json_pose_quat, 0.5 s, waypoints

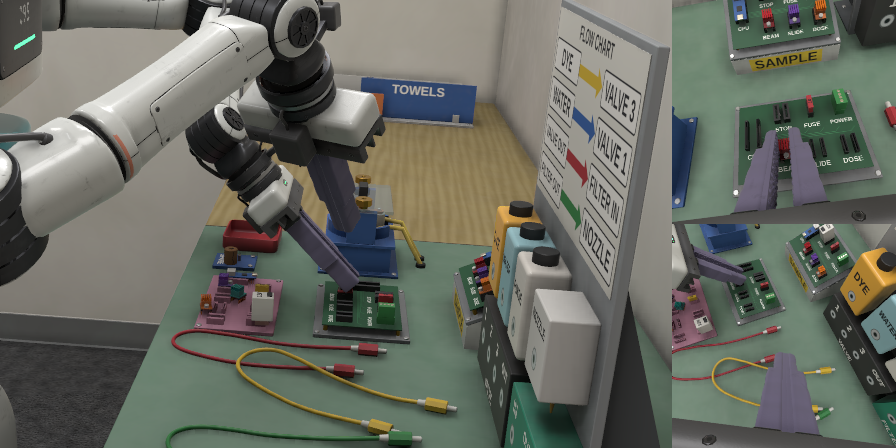R 517 -193 1064, 33 47 -82, 83 -56 1, 0. L 548 69 895, 70 -6 -71, -8 -100 0, 12. Base. Camera 430 -1187 1380, 7 95 -31, 100 -5 7
{"right": {"position": [0.517, -0.193, 1.064], "rotation": [0.138, -0.842, -0.447, -0.267], "gripper": 0.000}, "left": {"position": [0.548, 0.069, 0.895], "rotation": [0.016, 0.923, -0.037, 0.382], "gripper": 0.012}, "base": [0.000, 0.000, 0.000]}

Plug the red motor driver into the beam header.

{"right": {"position": [0.517, -0.192, 1.064], "rotation": [0.139, -0.841, -0.450, -0.266]}, "left": {"rotation": [0.012, 0.924, -0.032, 0.382], "gripper": 0.025}}
